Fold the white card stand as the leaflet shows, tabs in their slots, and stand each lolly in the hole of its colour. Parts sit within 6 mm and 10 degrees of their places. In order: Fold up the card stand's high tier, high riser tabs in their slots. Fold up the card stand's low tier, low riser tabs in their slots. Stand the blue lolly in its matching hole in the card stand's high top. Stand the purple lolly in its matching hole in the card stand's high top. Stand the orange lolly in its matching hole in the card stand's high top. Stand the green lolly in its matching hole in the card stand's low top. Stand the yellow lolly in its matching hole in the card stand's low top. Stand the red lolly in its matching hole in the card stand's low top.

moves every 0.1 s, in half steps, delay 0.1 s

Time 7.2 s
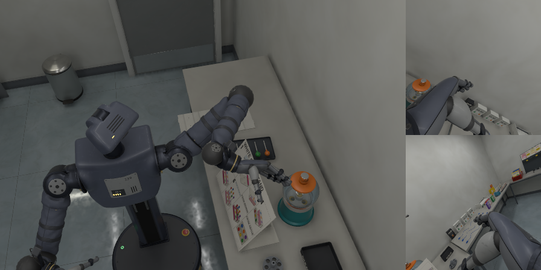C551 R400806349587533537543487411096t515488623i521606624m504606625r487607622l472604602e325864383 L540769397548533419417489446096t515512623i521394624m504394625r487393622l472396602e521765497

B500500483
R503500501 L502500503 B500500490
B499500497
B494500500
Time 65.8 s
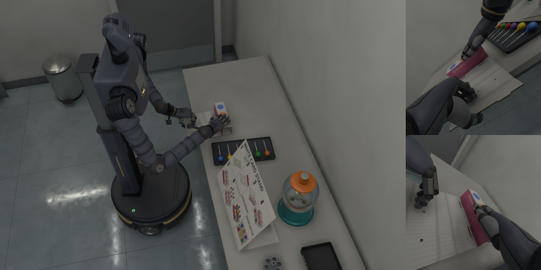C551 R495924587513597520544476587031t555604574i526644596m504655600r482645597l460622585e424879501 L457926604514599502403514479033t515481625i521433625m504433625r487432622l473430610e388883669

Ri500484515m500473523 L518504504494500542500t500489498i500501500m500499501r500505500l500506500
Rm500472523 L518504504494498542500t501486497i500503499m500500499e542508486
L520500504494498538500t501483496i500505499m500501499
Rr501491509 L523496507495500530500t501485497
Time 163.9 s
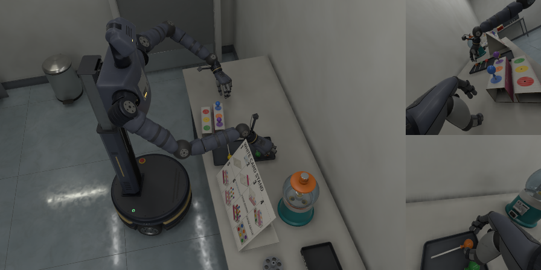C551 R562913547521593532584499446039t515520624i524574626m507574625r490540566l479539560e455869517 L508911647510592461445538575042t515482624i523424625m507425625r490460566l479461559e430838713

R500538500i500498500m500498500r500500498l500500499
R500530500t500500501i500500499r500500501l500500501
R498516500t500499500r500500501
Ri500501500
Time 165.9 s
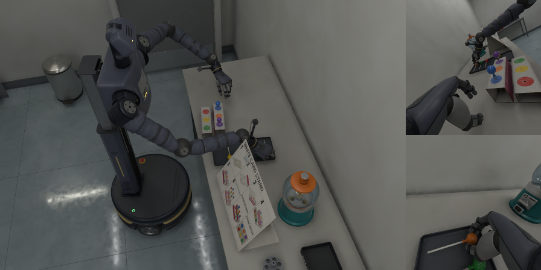C551 R562923547521593532584499446021t515529624i523565625m506565625r490540560l479540554e454869520 L508911647510592461445538575042t515482624i523424625m507425625r490460566l479461559e430838713

R500444498e504492480
R500454500
R500474500t500513496r500501499l500501499
R500490500
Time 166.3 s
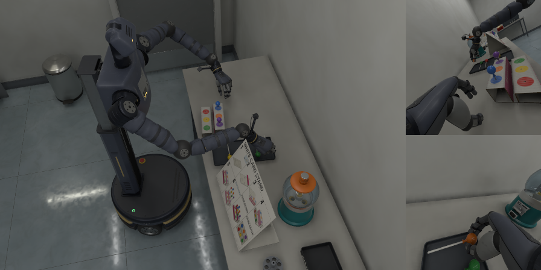C551 R562913547521593532584499446021t515529624i523565625m506565625r490541557l479541552e455868516 L508911647510592461445538575042t515482624i523424625m507425625r490460566l479461559e430838713

hold
Rr499502499
R498500502
R491496513494492497500
R479490526489484493500
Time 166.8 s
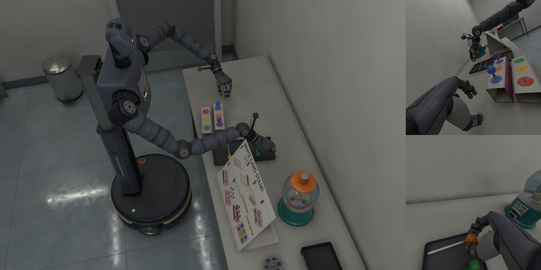C551 R562911547521593531584499446021t515530624i523565625m506565625r490542556l478542551e455868516 L508911647510592461445538575042t515482624i523424625m507425625r490460566l479461559e430838713

R470486535485478490500
R465484543481474490500
R465482547481472488500
R465484547481472488500
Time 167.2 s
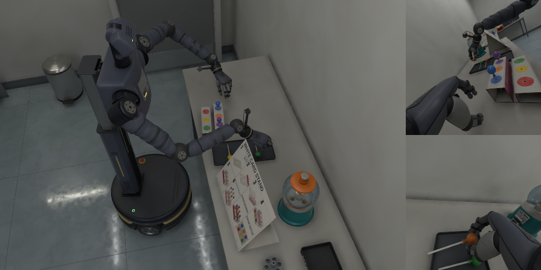C551 R556909555523594524591488461021t515530624i523565625m506565625r490543556l478542551e451872514 L508911647510592461445538575042t515482624i523424625m507425625r490460566l479461559e430838713

R465484545481472488500
R465484545481472488500
R465482545481472488500e494502485
R465482547481472488500e497498486
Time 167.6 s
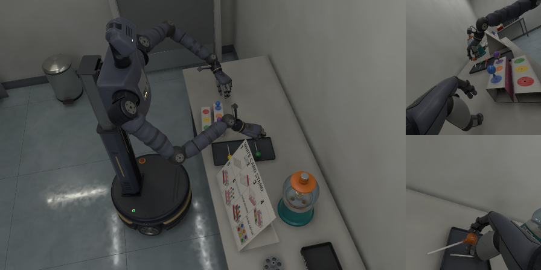C551 R549906563527595517595476481021t515530624i523565625m506565625r490543556l478542551e447874512 L508911647510592461445538575042t515482624i523424625m507425625r490460566l479461559e430838713

R465482547481472488500
R465484545481472488500
R463486544481472488500
R463484544479472488500
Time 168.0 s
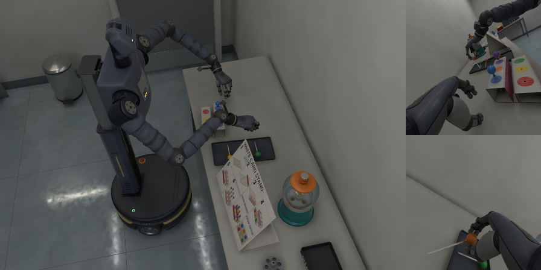C551 R542901573533594509594466505021t515530624i523565625m506565625r490543556l478542551e447874509 L508911647510592461445538575042t515482624i523424625m507425625r490460566l479461559e430838713

R465484545479474490500
R465484545481474490500
R465482545481472488500
R465482545481472488500
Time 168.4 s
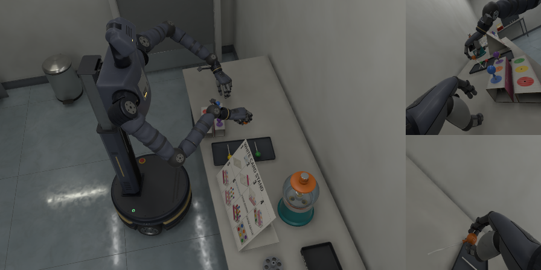C551 R534898583540591502587461530021t515530624i523565625m506565625r490543556l478542551e447874509 L508911647510592461445538575042t515482624i523424625m507425625r490460566l479461559e430838713

R463484544481472488500
R463484544481472488500e516486498
R465484543481472488500
R465484543481472490500
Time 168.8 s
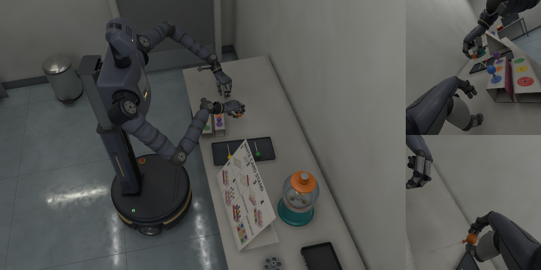C551 R527894592549587498574459553021t515530624i523565625m506565625r490543556l478542551e449872508 L508911647510592461445538575042t515482624i523424625m507425625r490460566l479461559e430838713

R463484542481472490500
R463484544481472488500
R465484545481472488500
R465484545481472488500
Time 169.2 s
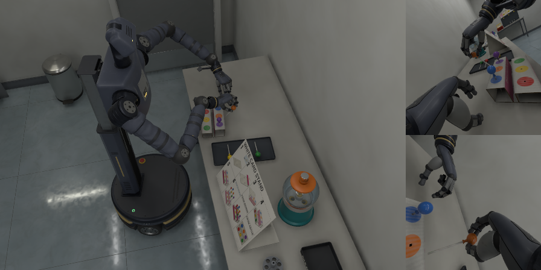C551 R518890603558581497555464576021t515530624i523565625m506565625r490543556l478542551e453869510 L508911647510592461445538575042t515482624i523424625m507425625r490460566l479461559e430838713

R465484543481472488500
R466486541481474490500
R470492533485478490500
R479504524489484493500e513484509
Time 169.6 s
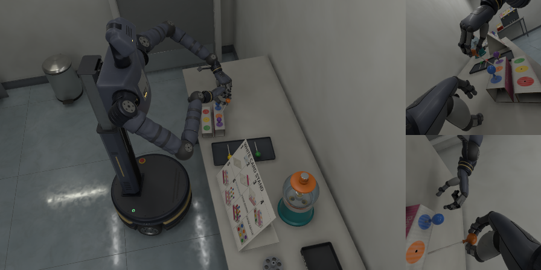C551 R511887613566575498534472590021t515530624i523565625m506565625r490543556l478542551e458864513 L508911647510592461445538575042t515482624i523424625m507425625r490460566l479461559e430838713

R489518513494492497500
R496526504
R498520500
hold
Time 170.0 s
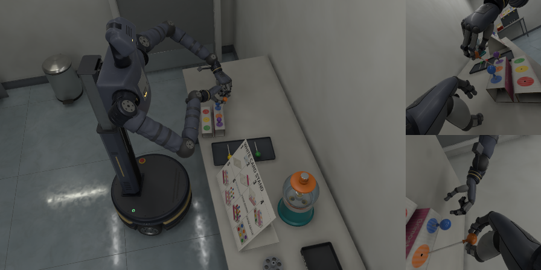C551 R508890616569573499527476593021t515530624i523565625m506565625r490543556l478542551e458864514 L508911647510592461445538575042t515482624i523424625m507425625r490460566l479461559e430838713

hold
hold
R500504500500500502500
R502506500
R502506500
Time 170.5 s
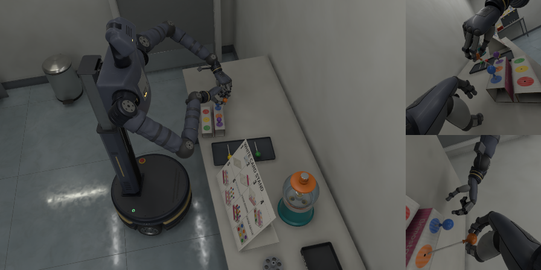C551 R508891616568573499527476593021t515530624i523565625m506565625r490543556l478542551e458864514 L508911647510592461445538575042t515482624i523424625m507425625r490460566l479461559e430838713

R500506500
R498506500
R496504498502500496500t500512497m500492497
R491500491509500489500
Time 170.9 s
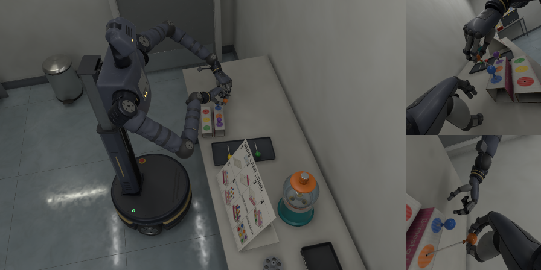C551 R508892616568573499527476593021t514530624i523565625m506566625r490543556l478542551e458865514 L508911647510592461445538575042t515482624i523424625m507425625r490460566l479461559e430838713

R485496486516500482500
R482496482520500478500
R478496480523500476500t502515496i499493498m499491496
R478498480521500476500t502517495m499490496
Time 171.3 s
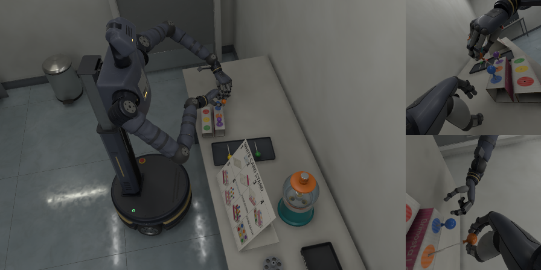C551 R506892615575566505524466591021t514529624i523565625m507566625r490543556l478542551e450871509 L508911647510592461445538575042t515482624i523424625m507425625r490460566l479461559e430838713

R478500480521500476500t502518495i499492498m499489496
R478502480523500474500e426542480
R478504480521500476500e427538486
R485504486512500485500e452524495
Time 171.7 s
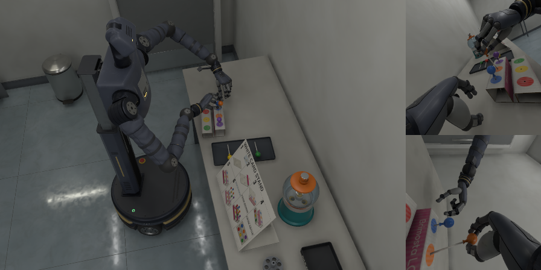C551 R502891610585551515517448584020t514530624i523564625m506565625r490543556l478542551e435881504 L508911647510592461445538575042t515482624i523424625m507425625r490460566l479461559e430838713

Rt502515495i499494498m500491496e482510500
Rt501512497i499495499m500492497
Ri499495498
R500502500t501510497i499496499m500494498
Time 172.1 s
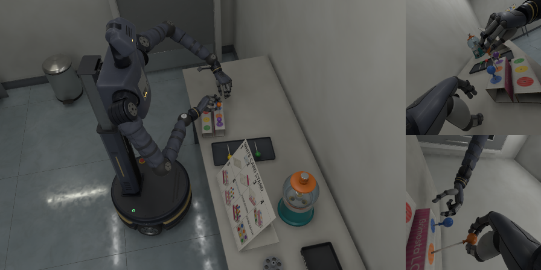C551 R499891608589541518511441580020t514530624i524564625m506565625r490543556l478542551e429884503 L508911647510592461445538575042t515482624i523424625m507425625r490460566l479461559e430838713

R498520498t501508498i500497499m500495498
R496542498502500498500t501506499i500498500m500496499
R496552498504500496500t500505499i500499500m500497499r500500501
R496552498502500496500t500504499r500499502l501499501
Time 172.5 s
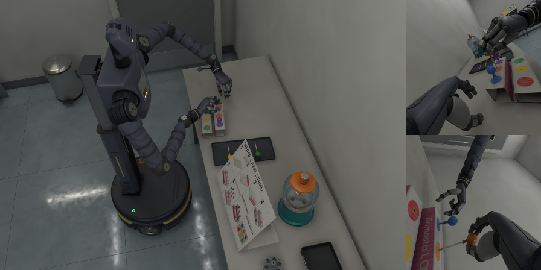C551 R499895608589541518511440579021t515529624i524565625m506565625r490543556l478542551e426886504 L508911647510592461445538575042t515482624i523424625m507425625r490460566l479461559e430838713

R496540498t500503499i500499500m500497499l501499502
R498526498r500499503l501499502
R500512500l500499502
hold
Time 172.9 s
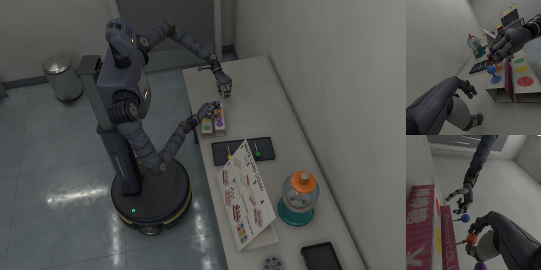C551 R499904608590539519510439579022t514528624i524565626m506566625r490542558l479541553e422888506 L508911647510592461445538575042t515482624i523424625m507425625r490460566l479461559e430838713

R498504500500500500500r500500501l500500501
hold
hold
Rt501501500i500499499m500498499
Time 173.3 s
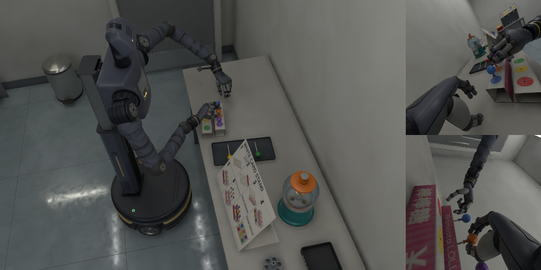C551 R498904608590538519510439578022t514529624i524565626m506566626r490542560l478540554e422888506 L508911647510592461445538575042t515482624i523424625m507425625r490460566l479461559e430838713

R500502500t500501500i500499500m500499500
Rt500499500i500501500m500501500
Rt500498500i500502500m500502500
Rt500496500i500504500m500503500
Rt500495500i500505500m500504500
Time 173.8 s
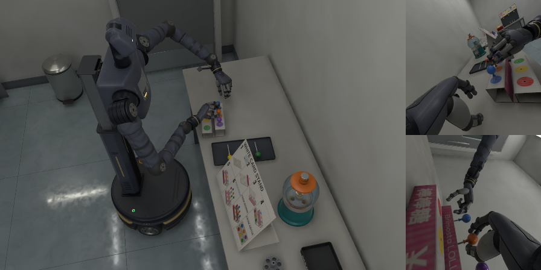C551 R498905608590539519510439578025t514528624i524566626m506568626r490542560l478540554e422888506 L508911647510592461445538575042t515482624i523424625m507425625r490460566l479461559e430838713

Rt500492500i500509500m500508500r500500502l500500502
Rt501493501m500506500r500498503l501499503
Rt501495501i500504500m500503500r500498503l501499504
Rt501498500r500499503
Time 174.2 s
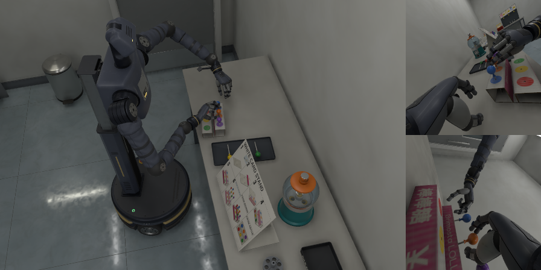C551 R498905608590539519510439578040t514520624i524575626m506576626r490541562l478540556e422888506 L508911647510592461445538575042t515482624i523424625m507425625r490460566l479461559e430838713

Rl500500502
Rr500500502
R500498502
Rr500500501
hold
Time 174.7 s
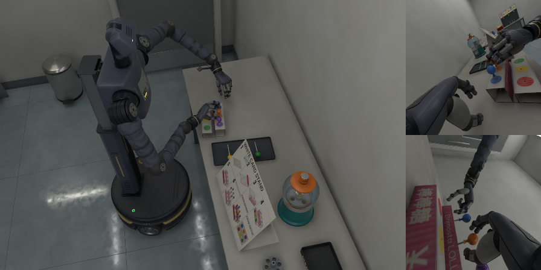C551 R498905608590539519510439578042t515519624i524575626m506576626r490540565l478539559e422888506 L508911647510592461445538575042t515482624i523424625m507425625r490460566l479461559e430838713

hold
R488480497
R476460495e494496483
R473442493e498494480
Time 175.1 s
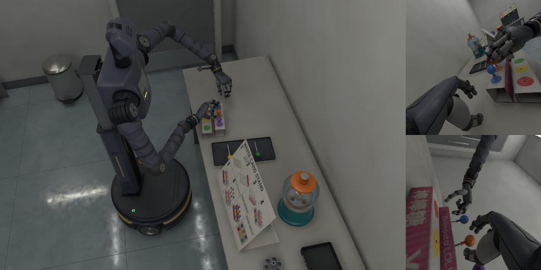C551 R498903608590539519510439578042t515518624i524575626m506576626r490540566l478539559e421888506 L508911647510592461445538575042t515482624i523424625m507425625r490460566l479461559e430838713

R479432490502502500500e504492480
R503436474507510507500
R529448455511520511500
R541466450514524516500
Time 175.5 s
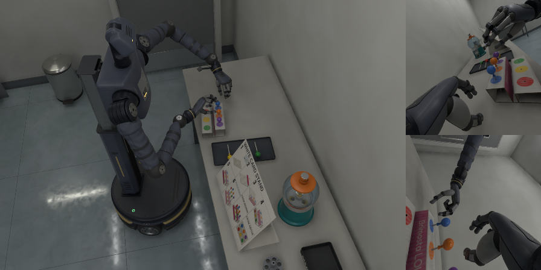C551 R495888603590541516516436576042t515518624i524575626m506576626r490540566l478539559e422886501 L508911647510592461445538575042t515482624i523424625m507425625r490460566l479461559e430838713

R543484454516528516500
R542494460516530516500
R542498464516528518500
R542500464516528518500e506506523
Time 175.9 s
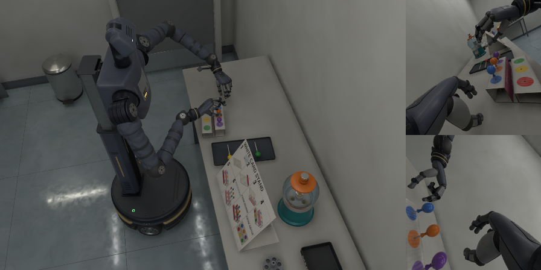C551 R504885593586551503539432562042t515518624i524575626m506576626r490540566l478539559e421887502 L508911647510592461445538575042t515482624i523424625m507425625r490460566l479461559e430838713

R542500466516530516500e507506527
R542500468516530516500
R541502470518528518500
R541504470518528518500
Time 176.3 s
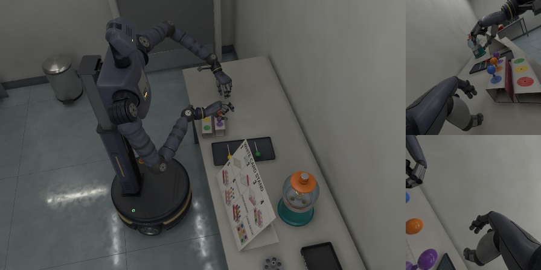C551 R514886585578563492559431542042t515518624i524575626m506576626r490540566l478539559e422888508 L508911647510592461445537575042t515482624i523424625m507425625r490460566l479461559e430838713

R542506468516528516500
R542506468516528516500
R542506468516528518500
R541508470516528518500
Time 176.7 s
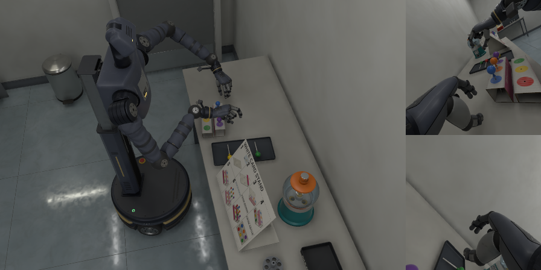C551 R521887579568572487573435522042t515518624i524575626m506576626r490540566l478539559e425889516 L508911647510592461445538575042t515482624i523424625m507425625r490460566l479461559e430838713

R539512470516528518500e527492533
R540512468516528518500e541482516
R542512464516530516500e545480513
R542516464516530516500e541480514
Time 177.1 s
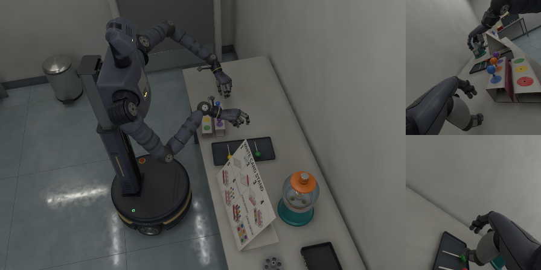C551 R531891571552584484584446494042t515518624i524575626m506576626r490540566l478539559e431887522 L508911647510592461445538575042t515482624i523424625m507425625r490460566l479461559e430838713

R542518464516528518500e543476509
R540520462516528518500e541474510
R541522458516528518500
R541528456516528518500
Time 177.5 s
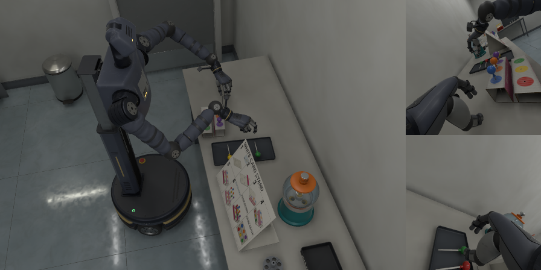C551 R539896563537592485586460469042t515518624i524575626m506576626r490540566l478539559e440882525 L508911647510592461445538575042t515482624i523424625m507425625r490460566l479461559e430838713

R539534454516528516500
R536540449514526516500
R532546447515522514500
R523542456509516509500
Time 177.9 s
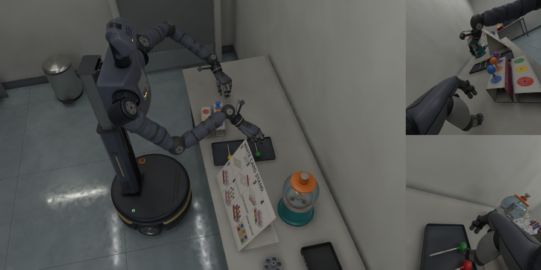C551 R547904552522597490582476448042t515518624i524575626m506576626r490540566l478539559e446877529 L508911647510592461445538575042t515482624i523424625m507425625r490460566l479461559e430838713

R511532469506510505500
R504516484
hold
hold
